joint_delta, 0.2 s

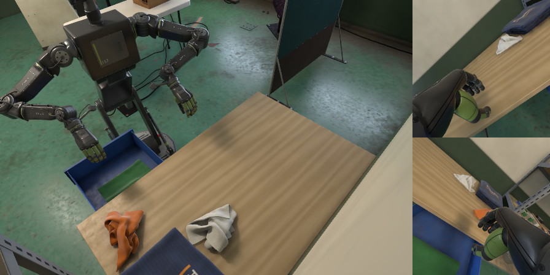R joints 14 69 -25 125 34 -54 46, 469 -304 966, 24 2 -97, 97 9 24, 40, tips 15 20 124, 21 75 125, 4 74 125, -13 75 122, -28 77 109. L joints 73 46 -93 122 17 -76 88, 507 141 966, 29 0 -96, -96 0 -29, 39, tips 15 -20 124, 21 -74 125, 4 -74 125, -12 -75 122, -28 -77 110. Torso joints 475. Base. Camera 1322 -330 1849, -53 38 -76, 62 78 -5

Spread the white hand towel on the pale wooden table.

R499501500500500501500499t500500500i500500500m500500500r500501500l500500500 L500499500500500499500501t500500500i500500500m500500500r500499500l500499500 B508550492
